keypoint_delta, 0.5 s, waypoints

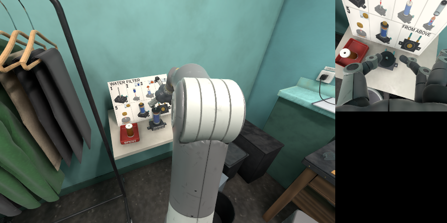R -58 421 725, -37 76 54, 79 -5 62, 47, tips 0 -37 176, 30 123 158, 0 33 178, -30 123 159. Base. Head -41 33. Camera 601, 0 55 83, 100 0 0

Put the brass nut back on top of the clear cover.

R542488528516519468485514475t500504501i500501499m500498501r500499500 B500500500 E501500
